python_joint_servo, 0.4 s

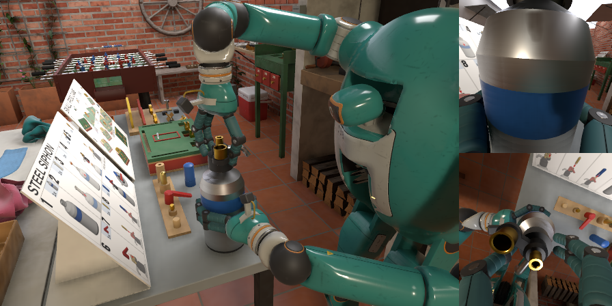R joints 108 36 -78 87 102 -89 137, 462 -3 227, 0 0 -100, 45 -89 1, 56, tips 0 -37 145, 12 36 146, -12 36 146. L joints 24 20 -22 93 -75 44 -169, 466 -27 96, 30 -95 0, -95 -30 0, 74, tips 0 46 145, 12 -45 146, -12 -45 146. Torso joints 478. Base. Camera 592 561 501, -23 -87 -43, -96 28 -4
right.servo_j([1.877, 0.631, -1.367, 1.521, 1.782, -1.545, 2.385])
right.gripper.move(0.056)
right.move_thumb(0.000, -0.037, 0.145)
right.move_index(0.012, 0.036, 0.146)
right.move_middle(-0.012, 0.036, 0.146)
left.servo_j([0.418, 0.344, -0.380, 1.622, -1.301, 0.775, -2.943])
left.gripper.move(0.074)
left.move_thumb(0.000, 0.046, 0.145)
left.move_index(0.012, -0.045, 0.146)
left.move_middle(-0.012, -0.045, 0.146)
torso.move(0.478)
base.move(0.000, 0.000, 0.000)

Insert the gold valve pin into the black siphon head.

right.servo_j([1.953, 0.655, -1.303, 1.448, 1.849, -1.655, 2.293])
right.gripper.move(0.052)
right.move_thumb(0.000, -0.034, 0.145)
right.move_index(0.012, 0.033, 0.146)
right.move_middle(-0.012, 0.034, 0.146)
left.servo_j([0.419, 0.345, -0.382, 1.624, -1.303, 0.772, -2.937])
left.gripper.move(0.058)
left.move_thumb(0.000, 0.019, 0.143)
left.move_index(0.012, -0.020, 0.142)
left.move_middle(-0.012, -0.020, 0.142)
